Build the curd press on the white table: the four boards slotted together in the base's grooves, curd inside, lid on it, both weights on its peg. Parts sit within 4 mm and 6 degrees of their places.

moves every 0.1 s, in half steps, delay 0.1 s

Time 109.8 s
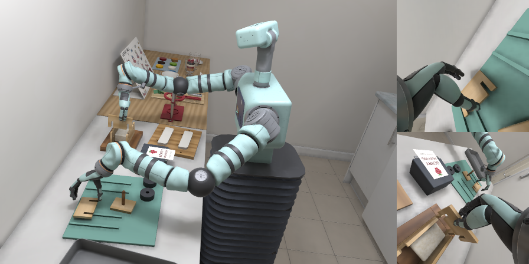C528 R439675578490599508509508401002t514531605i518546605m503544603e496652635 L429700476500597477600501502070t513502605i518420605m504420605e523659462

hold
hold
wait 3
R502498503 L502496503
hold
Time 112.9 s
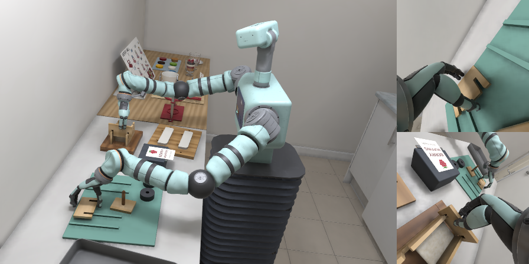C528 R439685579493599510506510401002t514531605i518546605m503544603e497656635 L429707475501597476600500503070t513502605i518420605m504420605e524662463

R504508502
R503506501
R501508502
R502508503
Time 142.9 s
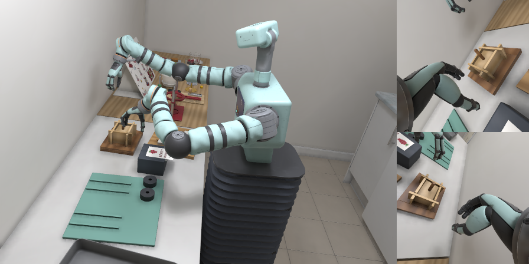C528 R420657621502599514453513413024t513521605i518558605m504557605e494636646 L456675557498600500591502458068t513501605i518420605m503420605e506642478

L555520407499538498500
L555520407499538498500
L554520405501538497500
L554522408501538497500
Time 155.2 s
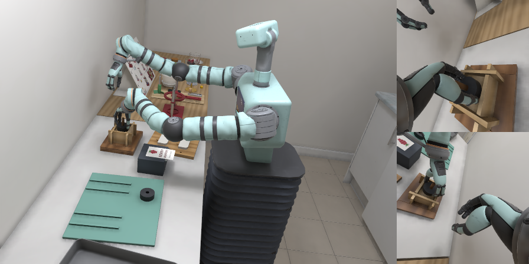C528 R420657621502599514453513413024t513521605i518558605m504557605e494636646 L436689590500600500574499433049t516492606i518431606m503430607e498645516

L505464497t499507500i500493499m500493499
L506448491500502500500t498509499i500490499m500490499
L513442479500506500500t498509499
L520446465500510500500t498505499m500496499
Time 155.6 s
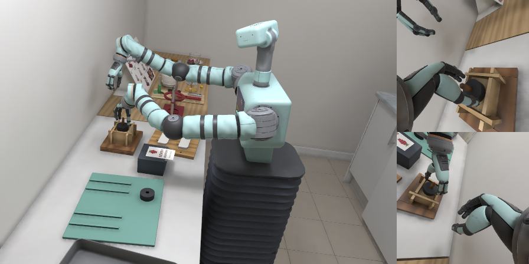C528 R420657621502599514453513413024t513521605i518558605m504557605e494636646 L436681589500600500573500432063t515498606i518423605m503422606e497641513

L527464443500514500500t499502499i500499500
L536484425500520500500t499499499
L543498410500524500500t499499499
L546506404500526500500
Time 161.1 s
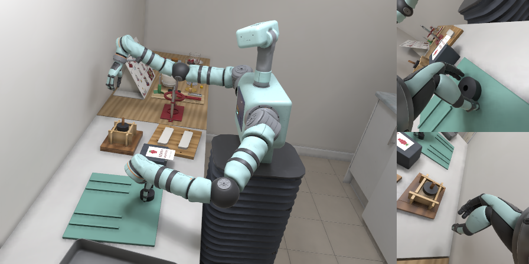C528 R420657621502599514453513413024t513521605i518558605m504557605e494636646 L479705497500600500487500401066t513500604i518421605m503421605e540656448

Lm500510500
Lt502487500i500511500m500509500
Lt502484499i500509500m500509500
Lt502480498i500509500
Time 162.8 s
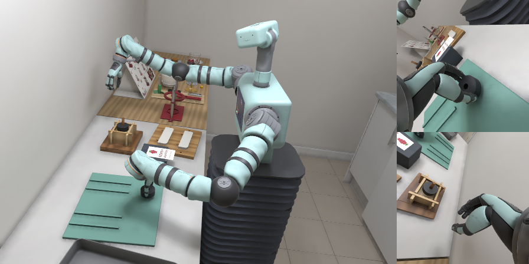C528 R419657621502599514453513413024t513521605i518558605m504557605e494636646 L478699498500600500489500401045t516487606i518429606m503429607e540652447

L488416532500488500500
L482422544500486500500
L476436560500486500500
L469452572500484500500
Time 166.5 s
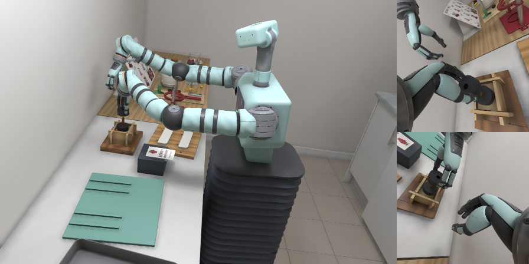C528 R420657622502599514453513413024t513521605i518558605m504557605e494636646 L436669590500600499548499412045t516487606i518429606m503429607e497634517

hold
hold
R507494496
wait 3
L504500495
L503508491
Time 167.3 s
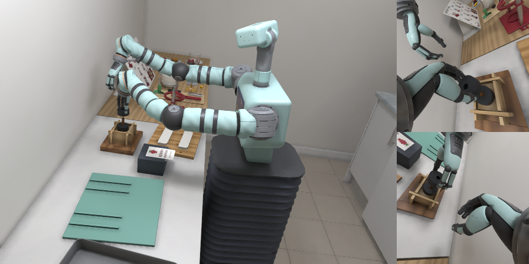C528 R420657622502599514453513413024t513521605i518558605m504557605e494636646 L436669590500600499548499412045t516487606i518429606m503429607e497635517

L503512491
L504512495
L505510497
L506510498
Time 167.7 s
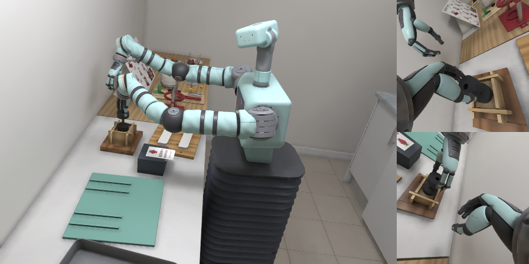C528 R420657621502599514453513413024t513521605i518558605m504557605e494636646 L436673589500600499548499412045t516487606i518429606m503429607e497637516

L504516499
L503524498
L503528498
L503526498
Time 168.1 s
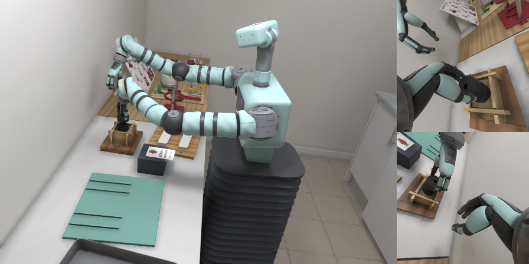C528 R420657622502599514453513413024t513521605i518558605m504557605e494636646 L436679589500600499548499412045t516487606i518429606m503429607e497640516

L503518498
L503508498
L505502497
L505500497
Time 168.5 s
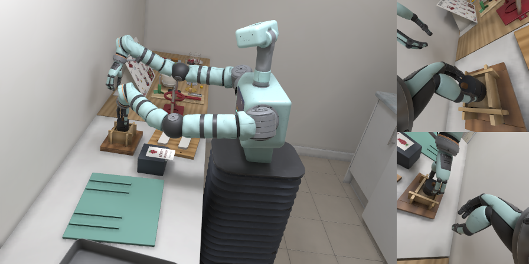C528 R420657622502599514453513413024t513521605i518558605m504557605e494636646 L436683589500600499548500412045t516487606i518429606m503429607e498642517

L503498498
hold
hold
L503498498t499498499i500505500m500505499
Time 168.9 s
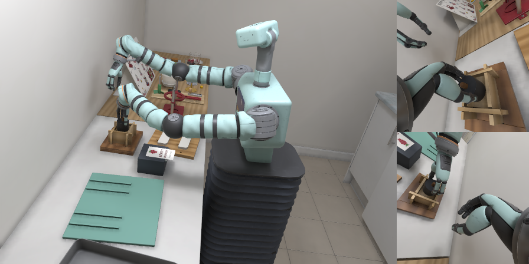C528 R420657622502599514453513413024t513521605i518558605m504557605e494636646 L436683589500600499548499412045t516487606i518429606m503429607e498642517

L503496498t500501500i500501500m500501500
Li500499500m500499500
L503492498t500500501i500497500m500497500
L503486498t500500501i500497500m500497500
L505478497t500501501i500497500m500497500
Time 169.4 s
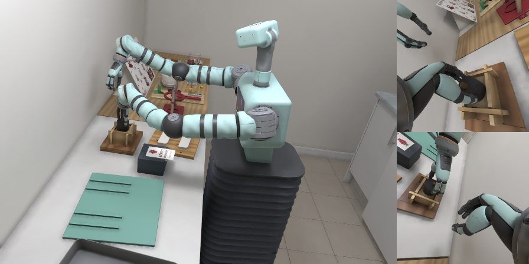C528 R420657621502599514453513413024t513521605i518558605m504557605e494636646 L436683589500600499548499412050t515490607i519428606m503428607e498642517

L508460494
L514444493t499505499i500495500m500495499
L530438484t498508498i499495500m500494499
L549438472
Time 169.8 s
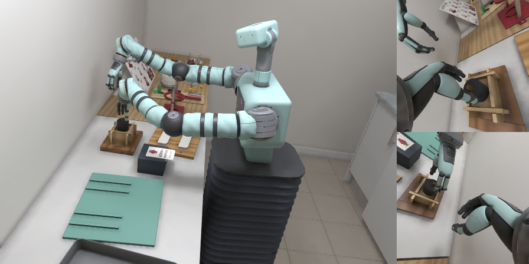C528 R420657622502599514453513413024t513521605i518558605m504557605e494636646 L438674589500600500548500412056t515493607i519424606m503424606e497638512

L568448461t498506498e503476423
L582460454e509480417
R505496497 L582470454t499502499m500500499
L572478461
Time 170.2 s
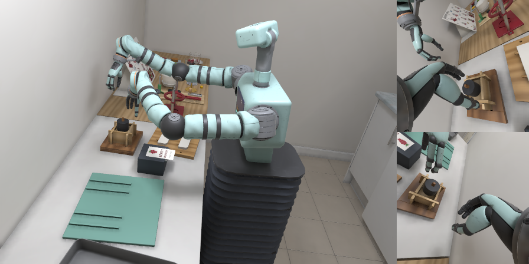C528 R420657621502599514453513413024t513521605i518558605m504557605e494636646 L453664580499600500548500412066t513499605i518421606m503420606e499633494

L553486471t500501500
L534490482t500501500
L516494492
hold
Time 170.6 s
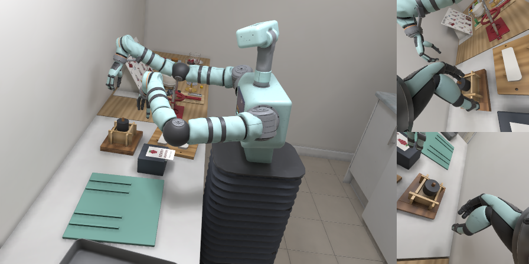C528 R420657621502599514453513413024t513521605i518558605m504557605e494636646 L462662574499600500548500412068t513501605i518421606m503420605e500632487

hold
hold
hold
hold
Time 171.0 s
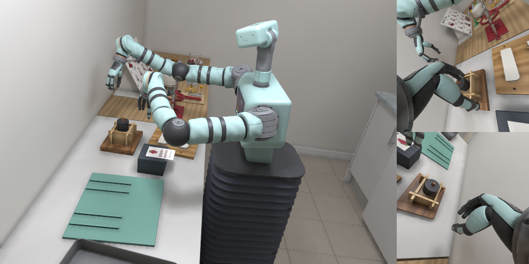C528 R420657621502599514453513413024t513521605i518558605m504557605e494636646 L462662574500600500548500412068t513501605i518421606m503420605e500632487

L503496501
hold
hold
L502498499
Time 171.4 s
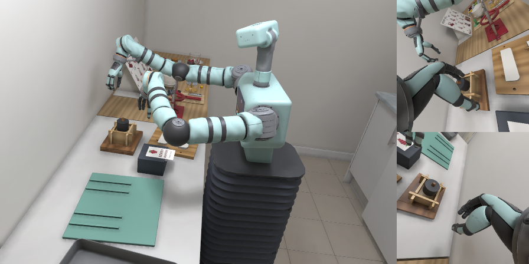C528 R420657621502599514453513413024t513521605i518558605m504557605e494636646 L462661575500600500548500412068t513501605i518421606m503420605e500632487

hold
hold
hold
hold
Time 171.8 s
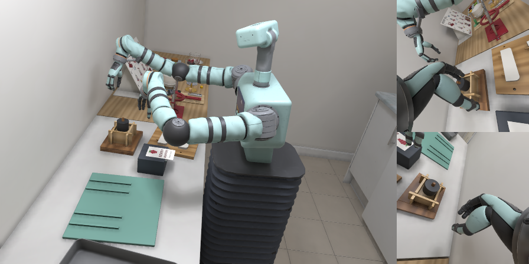C528 R420657621502599514453513413024t513521605i518558605m504557605e494636646 L462661575500600500548500412068t513501605i518421606m503420605e500632487

done
